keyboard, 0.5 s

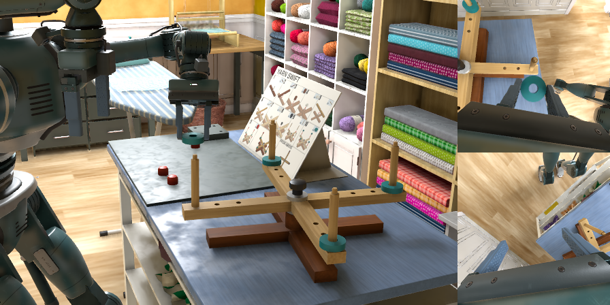R -231 274 968, 0 100 0, 17 0 99, 110. L -79 395 1270, -1 87 -50, -100 -1 0, 48. Base. Camera 634, 0 33 95, 100 0 0

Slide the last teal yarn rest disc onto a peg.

L> d6 f3 s16 x10
